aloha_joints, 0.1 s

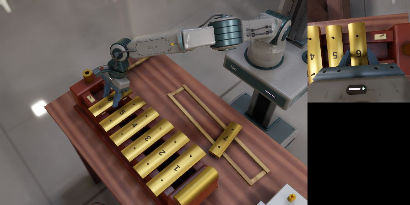R joints -10 57 -58 80 -107 -57 -64, 712 -229 1002, 43 0 -90, 1 -100 0, 50. Torso joints 558. Camera 1001 479 1970, -34 -49 -81, -76 64 -7
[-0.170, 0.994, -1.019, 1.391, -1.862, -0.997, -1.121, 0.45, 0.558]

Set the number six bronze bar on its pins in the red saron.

[-0.169, 1.000, -1.009, 1.403, -1.849, -0.982, -1.137, 0.36, 0.558]
